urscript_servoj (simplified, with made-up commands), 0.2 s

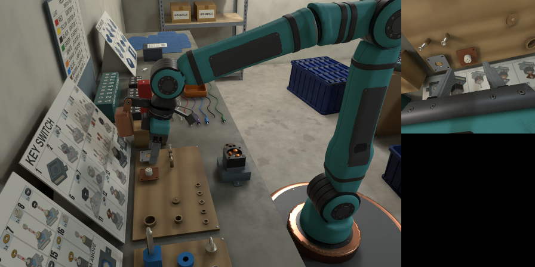R joints 17 -4 111 1 58 -2, 635 -168 89, 24 -6 -97, 26 97 0, 62. Camera 791 529 596, -34 -77 -54, -91 41 -1
servoj([0.2880, -0.0702, 1.9447, 0.0116, 1.0132, -0.0330])
rq_move(111)

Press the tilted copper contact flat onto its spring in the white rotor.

servoj([0.2889, -0.0338, 1.9568, 0.0119, 0.9586, -0.0346])
